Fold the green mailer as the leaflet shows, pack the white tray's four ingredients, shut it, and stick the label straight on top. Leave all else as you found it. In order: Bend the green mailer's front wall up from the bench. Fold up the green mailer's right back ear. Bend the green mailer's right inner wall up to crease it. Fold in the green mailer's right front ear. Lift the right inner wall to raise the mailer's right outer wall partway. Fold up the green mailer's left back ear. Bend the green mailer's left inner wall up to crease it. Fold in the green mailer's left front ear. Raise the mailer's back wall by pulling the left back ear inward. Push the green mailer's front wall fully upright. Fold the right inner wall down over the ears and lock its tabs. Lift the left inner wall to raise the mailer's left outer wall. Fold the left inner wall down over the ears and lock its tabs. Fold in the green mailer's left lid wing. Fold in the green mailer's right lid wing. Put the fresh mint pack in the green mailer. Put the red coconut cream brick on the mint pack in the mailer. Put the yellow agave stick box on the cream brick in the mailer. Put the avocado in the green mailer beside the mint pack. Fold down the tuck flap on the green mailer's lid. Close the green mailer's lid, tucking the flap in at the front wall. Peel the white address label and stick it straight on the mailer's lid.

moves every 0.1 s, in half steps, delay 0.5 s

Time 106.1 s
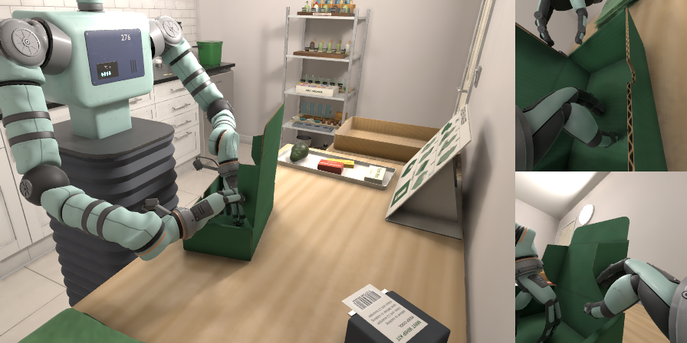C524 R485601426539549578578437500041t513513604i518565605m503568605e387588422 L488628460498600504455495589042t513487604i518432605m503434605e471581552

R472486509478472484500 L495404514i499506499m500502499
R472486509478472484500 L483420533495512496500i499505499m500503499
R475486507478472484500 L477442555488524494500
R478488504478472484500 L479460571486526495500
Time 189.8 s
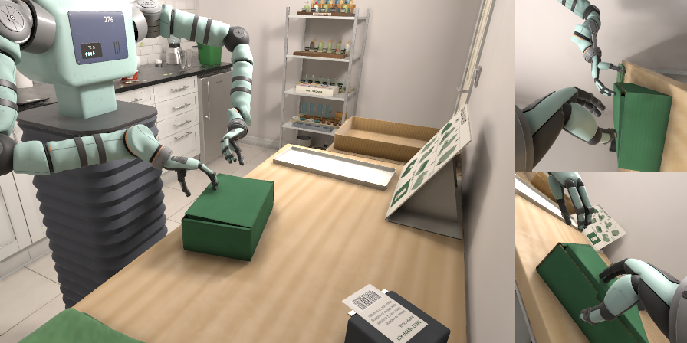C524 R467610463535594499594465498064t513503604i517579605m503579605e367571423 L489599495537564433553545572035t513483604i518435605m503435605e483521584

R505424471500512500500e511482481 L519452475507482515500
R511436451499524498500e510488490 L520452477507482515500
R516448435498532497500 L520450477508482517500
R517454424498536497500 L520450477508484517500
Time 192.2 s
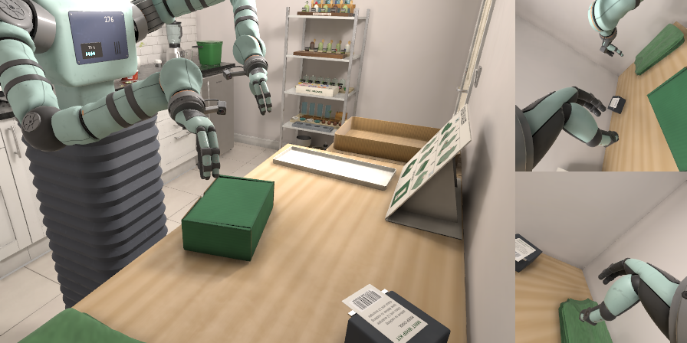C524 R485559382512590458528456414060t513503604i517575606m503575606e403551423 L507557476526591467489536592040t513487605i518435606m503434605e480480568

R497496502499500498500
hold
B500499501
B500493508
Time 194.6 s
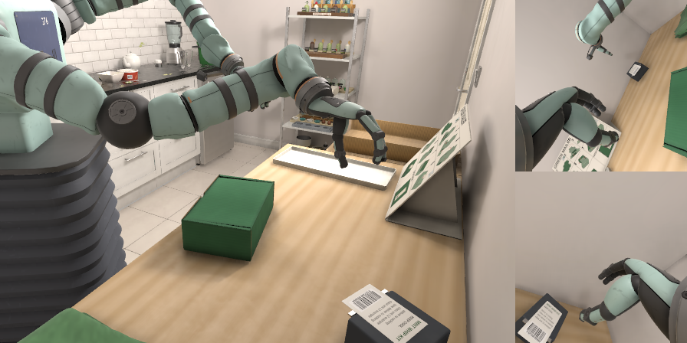C524 R546552385528589465555455430060t513503604i517575606m503575606e452540391 L503557485539591487440536571040t513487605i518435606m503434605e429481549

hold
hold
hold
hold
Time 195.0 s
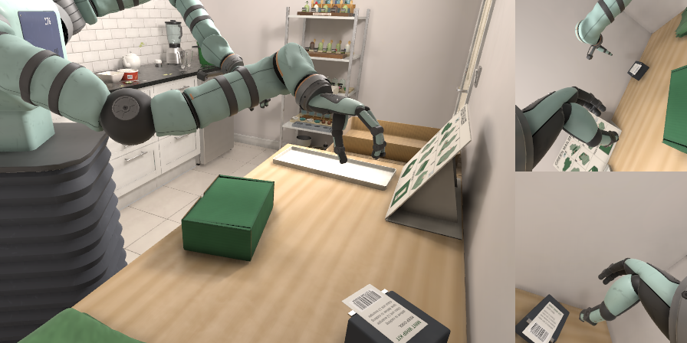C524 R545552387528589464555454430060t513503604i517575606m503575606e451540391 L503557487539591486440537571040t513487605i518435606m503434605e430480549

R496500501e500504507 L497502502e501514504
R496512498e499520516 L497512500e500532513
R497526500e499538521 L498524497e501548517
R498536501e500550523 L499536498e502558516
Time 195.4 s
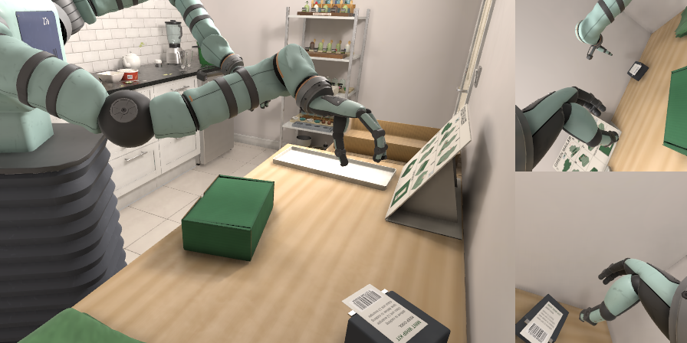C524 R546552385528589464555455430060t513503604i517575606m503575606e451540391 L503557486539591487440536571040t513487605i518435606m503434605e430480549

R500544500e500556520 L498546501e502566516
R497550500e499558518 L498550501e504568515
R497544500e499552516 L498542501e504558512
R497534500e503544513 L497532500500500500500e503546508
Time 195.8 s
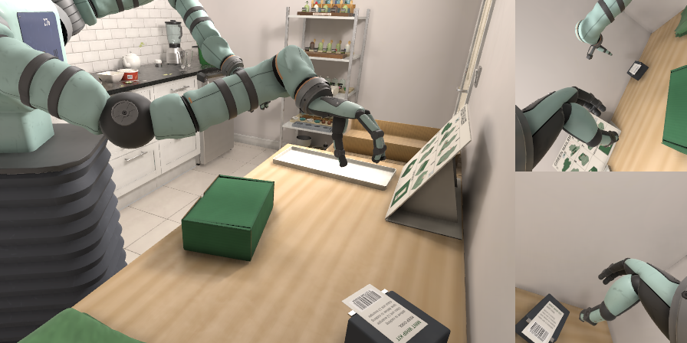C524 R545554386528589464555455430060t513503604i517575606m503575606e451545394 L503560486539591487440536571040t513487605i518435606m503434605e430486551

R496532501e504544512 L496532498e505546506
R496532501500500500500e504546512 L496534498e505546506
R497534500e506546511 L497536500e505548506
R499538498e504548512 L500536500e506550508
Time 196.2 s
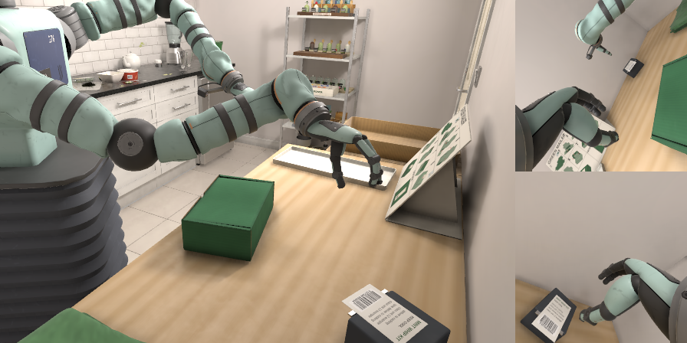C524 R546566386528589464555455430060t513503604i517575606m503575606e450558397 L503571486539591487440536571040t513487605i518435606m503434605e430500554

R499536498e504548512 L500536500e506550508
R497538500e504550515 L497538500e507550510
R496534501e504550515 L497534500e506548511
R496534501e505548516 L497534500e506550511
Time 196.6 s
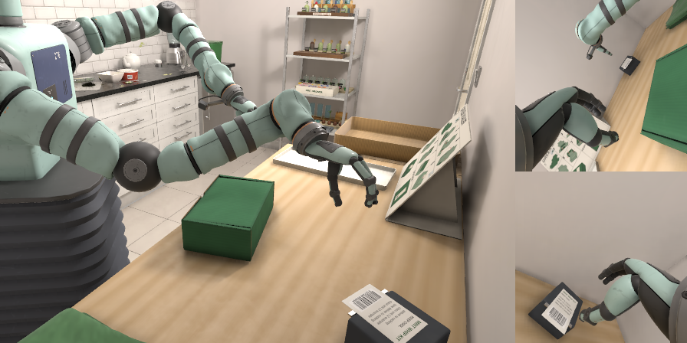C524 R546574386528589464555455430060t513503604i517575606m503575606e451569400 L503579486539591487440536571040t513487605i518435606m503434605e431509556

R497532500e505546516 L497532500e506552511
R497532500e505546519 L497532500e505552514
R496524498e507544522 L497524500e504548512
R496512498e507534522 L497512500e501538512
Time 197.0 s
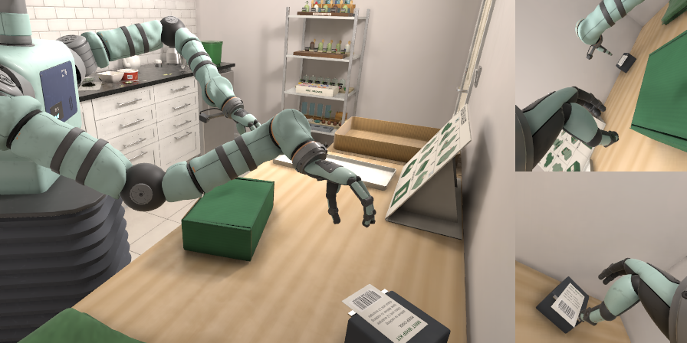C524 R546583386528589464555455430060t513503604i517575606m503575606e451581402 L503588486539591487440536571040t513487605i518435606m503434605e432520558

R496498498e503512518 L496500498e500522507
Le501508502
hold
hold
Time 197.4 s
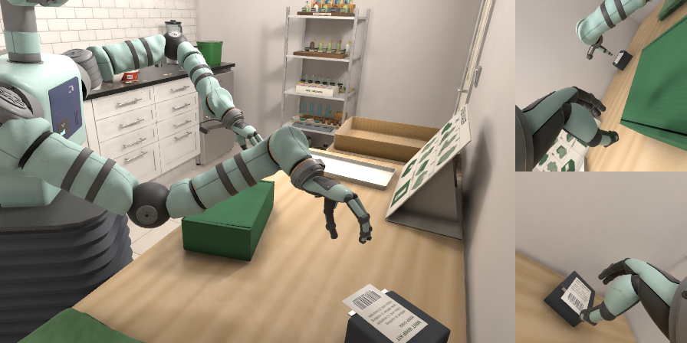C524 R546591386528589464555455430060t513503604i517575606m503575606e451592407 L503596486539591487440536571040t513487605i518435606m503434605e433531561

hold
R497530492488502491500t500505500i500498500m500496500 L498502491504514502500
R495558484478502481500t500510500i500492500m500491500 L497500482510530503500
R495568481475502481500t500513500i500490500m500488500 L496498475511536504500
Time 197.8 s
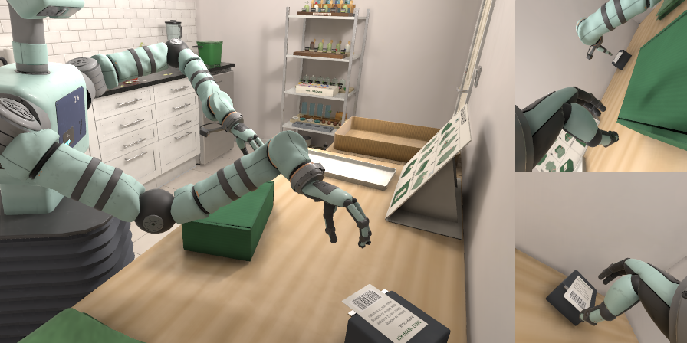C524 R545591386528589464555455430060t513503604i517575606m503575606e452594409 L503597486539591487440536571040t513487605i518435606m503434605e432533563

R495566481477502483500t500512500i500490500m500488500 L495498474511536504500
R501558482479502483500t500510500i500489500m500494500 L496498475512536503500
R507548482485500487500t500503500i500494500m500494500 L496498478512534503500
R513530480492500493500t500502500i500495500 L496498478511534504500
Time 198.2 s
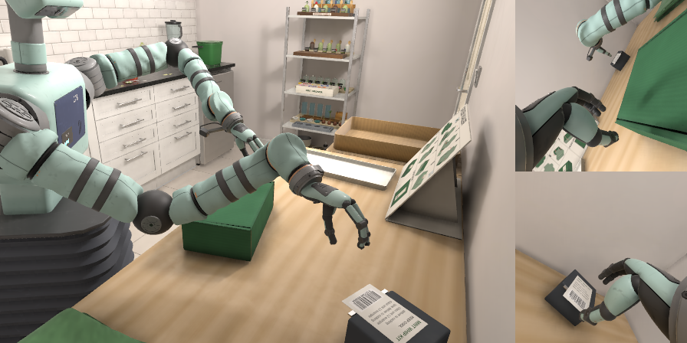C524 R545596385532585459552448432057t513505604i517574606m503573606e448599406 L502597485537592486445534577040t513487605i518435606m503434605e434529559

R515512476i500497499m500498499 L495498476512536506500
R516500475t500506499i500494499m500498499 L495498476512536506500
R516496478t499500500i501499500m500499500 L495498476511534504500
R507496487t500504499i500497499m500498499 L494498479510530503500
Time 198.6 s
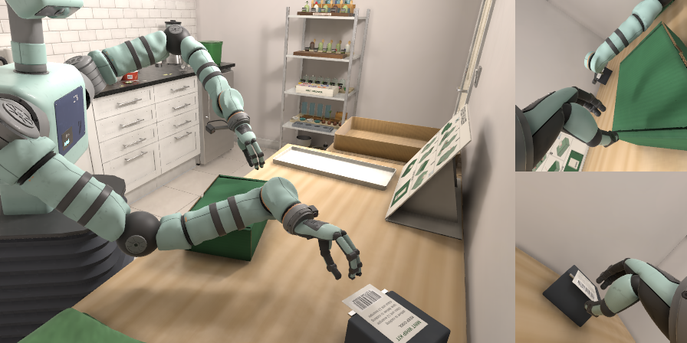C524 R546609380541572445543431442030t513518604i517561606m503561606e444604401 L502597480531594484468526591040t513487605i518435606m503434605e438519547

Rt500499500i500502500m500501500 L495498484507524502500
R497496500m500501500 L497498492504512502500
hold
hold
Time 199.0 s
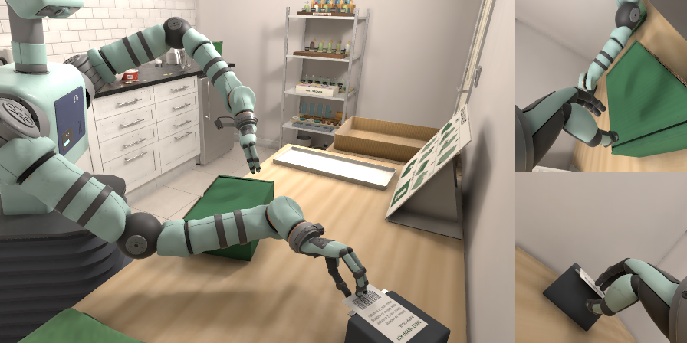C524 R550612375542571443542429443023t513521604i517556605m503558605e447601399 L501597475523596485493517598040t513487605i518435606m503434605e442516534

hold
R497496502t500504500i500496500m500496500
hold
R497494500i500496500m500495500
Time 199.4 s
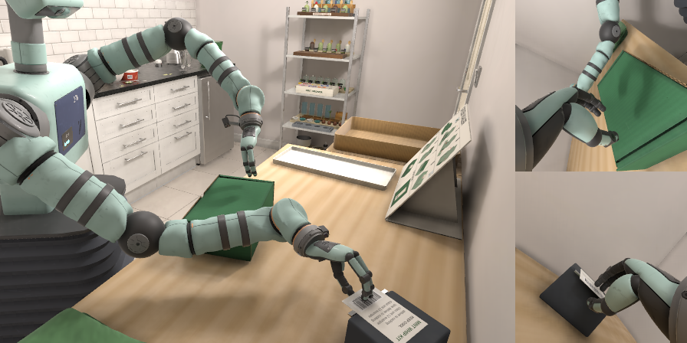C524 R551612373542571443542429443024t513521604i517557605m503558605e448600398 L501597472520597487507512599040t513487605i518435606m503434605e443516529

R497492500t500503500i500496500m500495500
Rt500503500i500496500m500495500
R496494501i500496500m500495500
R496492501t500503500i500496500m500495500
Rt499503500i500496500m500495500
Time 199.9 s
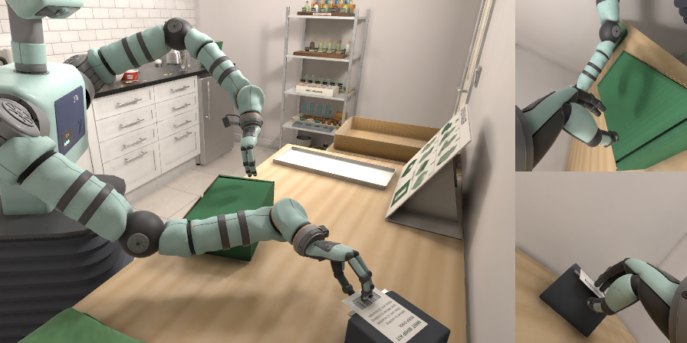C524 R551612374542571443542429443018t513524604i517554605m503555605e448600398 L501597472520597487507512599040t513487605i518435606m503434605e443516529

R498494501t499503500i500495500m500495500
Rt500503500i500495500m500499500
Rt500499500i500495500
R497494500t501504499i500498499m500497499
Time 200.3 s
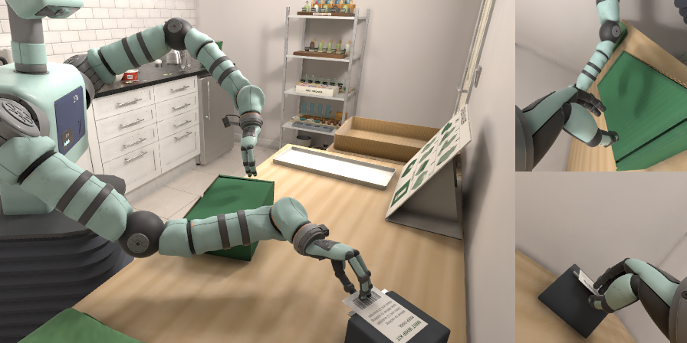C524 R551611373542571443542429443010t513527604i517550605m503549605e448601398 L501597472520597487507512599040t513487605i518435606m503434605e443516530

R495486504t501509497i500496497m500496498
R492476506t501514495i500494496m500495498
R489462511t501511496
R485448517i499493497m501494497
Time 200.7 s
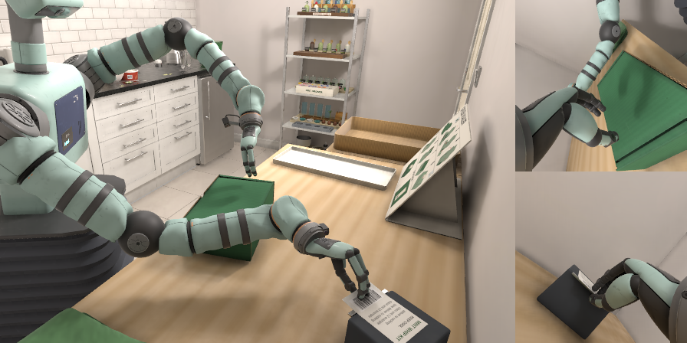C524 R551611374542571443542429443005t513529604i517545606m503546606e448600398 L501597472520597487507512599040t513487605i518435606m503434605e443516530

R481434522
R481428522
R487452513
R495482504
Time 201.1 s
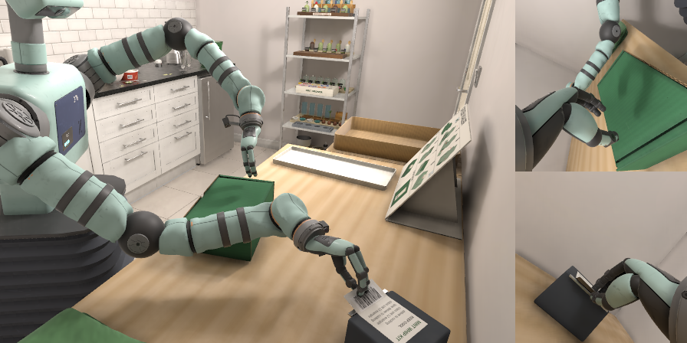C524 R550608374542571444542429443000t513534603i518543604m503544605e447601399 L501598472520597487507512599040t513487605i518435606m503434605e443516529

hold
hold
hold
hold
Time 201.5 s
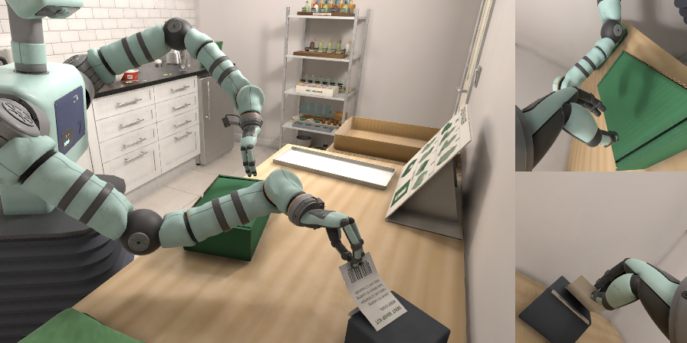C524 R547594379543571444542429443000t513534603i517543604m504542604e447601402 L501597472520597487507512599040t513487605i518435606m503434605e443516530

R477478523e495504506
R457460546e486512518
R444456561499496498500e481516515
R438464570499492498500e481520502
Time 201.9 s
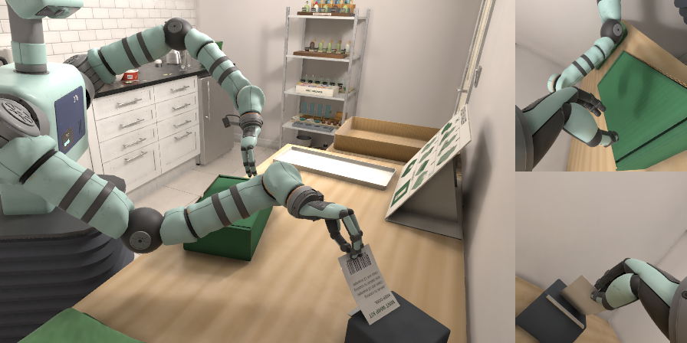C524 R547594379542571443542429443000t513534603i517543604m504542604e447601402 L501598472520597487507512599040t513487605i518435606m503434605e443516530

R433476574500486500500e477524487
R432488575500480500500e475526477
R432494575500476500500e473524475
R430498576500476500500e475522481
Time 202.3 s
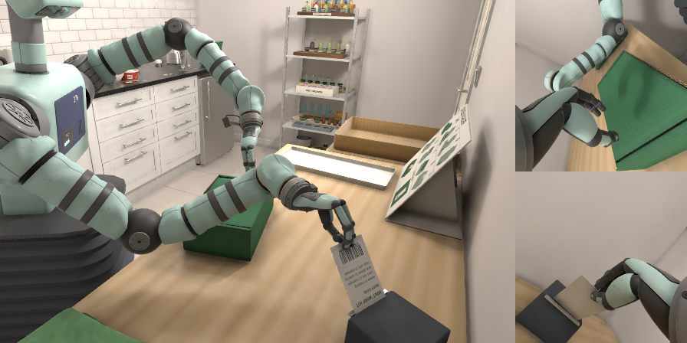C524 R541589385543571444542429443000t513534603i517543604m504542604e444604404 L501598472520597487507512599040t513487605i518435606m503434605e443516529

R430498576499476498500e477520490
R431500578497476500500e472520504
R431498578500476500500e469520516
R430498576500476500500t500507498e470518520
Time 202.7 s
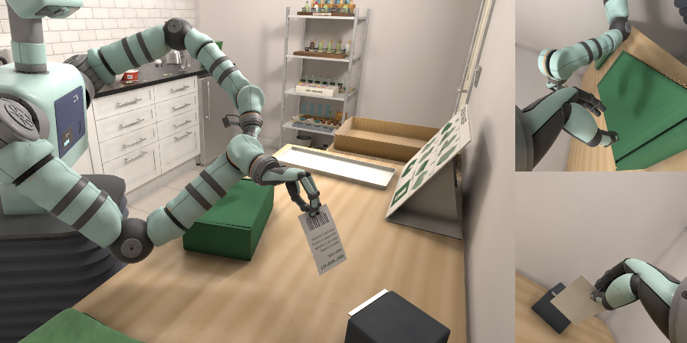C524 R527585402550570449548428450000t513534603i517543604m504542604e438609400 L501597472520597487507512599040t513487605i518435606m503434605e443516529

R430498576500476500500e470518520
R433498577500476500500e473516521
R433498577500476500500e474512522
R432498575499476498500e476512521
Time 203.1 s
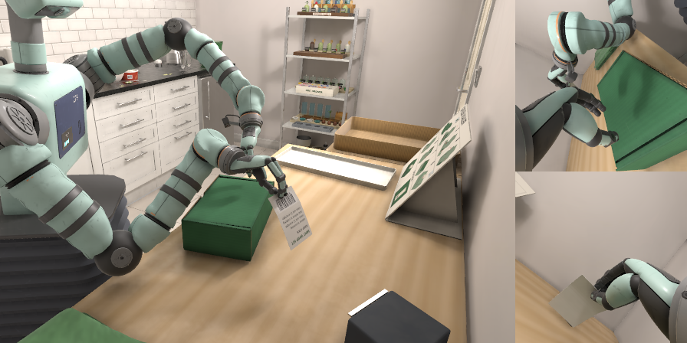C524 R513585419559569458556428460000t513534603i517543604m504542604e432614400 L501597472520597487507512599040t513487605i518435606m503434605e443516529

R438498568499478498500e479510521
R449500555500482500500e482508516
R463516534e481508502
R475536514500496500500
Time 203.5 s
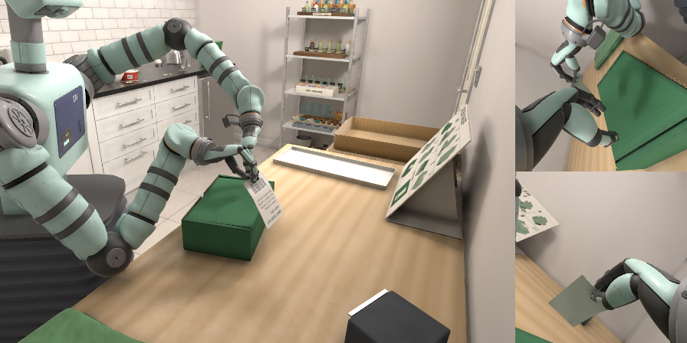C524 R499585436566569470562427471000t513534603i517543604m504542604e426618405 L501597472520597487507512599040t513487605i518435606m503434605e443516529

R475542507
R469542506500500497500t501511496m500497499
R469540509m500497499
R473540508i500494498
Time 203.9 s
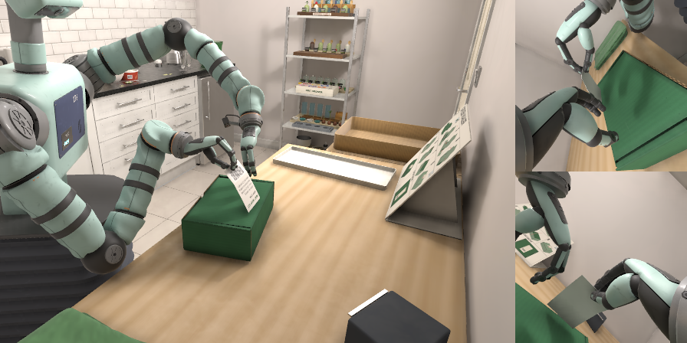C524 R487585449570568479565427481000t513534603i517543604m504542604e421620407 L501597472520597487507512599040t513487605i518435606m503434605e443516529

R498498501m500496498
R497498500
Ri499493497
hold
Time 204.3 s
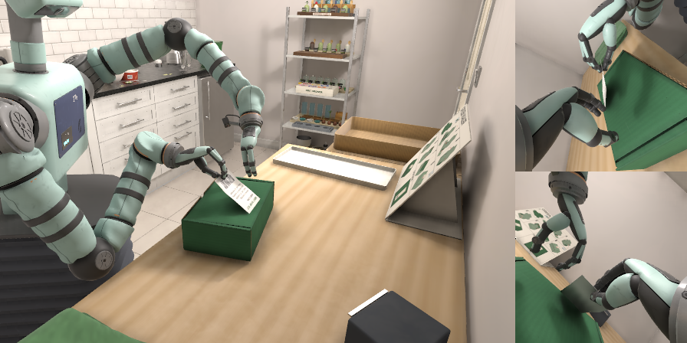C524 R481595451572567480564425482000t513533603i517542604m504542604e415622404 L501598472520597487507512599040t513487605i518435606m503434605e443516529

hold
L497498500
R500500500 L497500500
Re495484491 Le504502495
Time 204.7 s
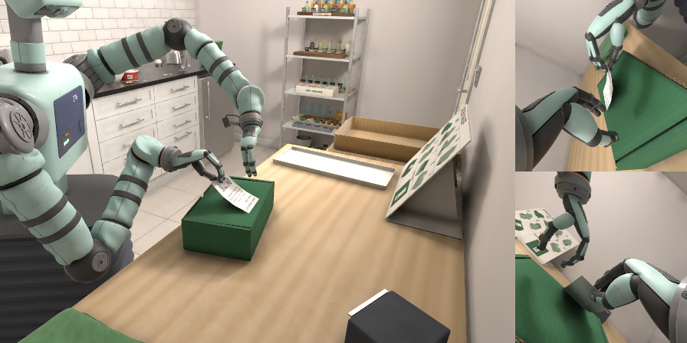C524 R481595452572567480564426481000t513533603i518542604m504542604e415623404 L501598472520597487507512599040t513487605i518435606m503434605e443517529

Re491472485 Le505500494
Re487466483 Le505500494
R496500498e488468484 L496500498e505502494
R497498500e490470487 Le502500493
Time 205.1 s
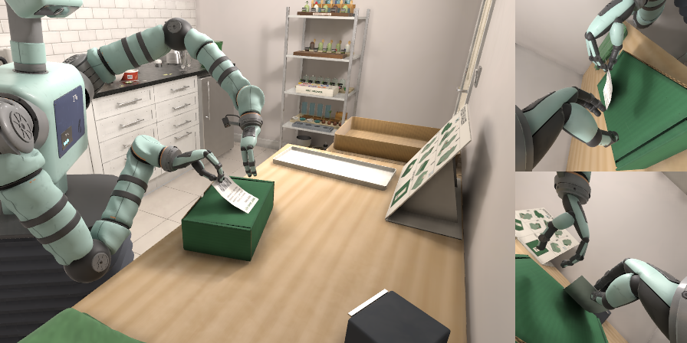C524 R481595452571567480564426481000t513533603i517542604m503542604e415623404 L501598472520597487507512599040t513487605i518435606m503434605e443517529

R499498498e493476490 L498498501e502500493
R499496498e495486494 L498496501
R498498501
L497498500
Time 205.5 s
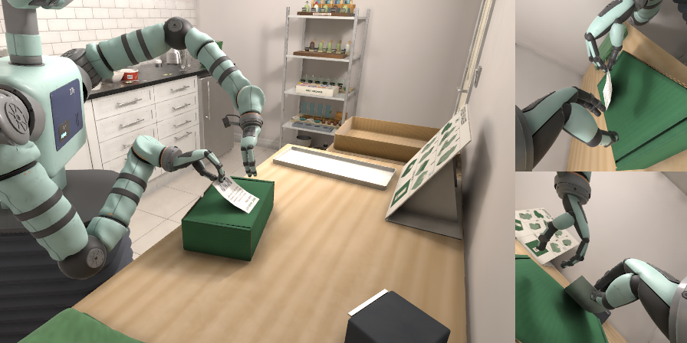C524 R481595452572567480564425481000t513533603i517542604m503542604e413616401 L501597472520597487507512599040t513487605i518435606m503434605e443515528

hold
hold
hold
R490512500
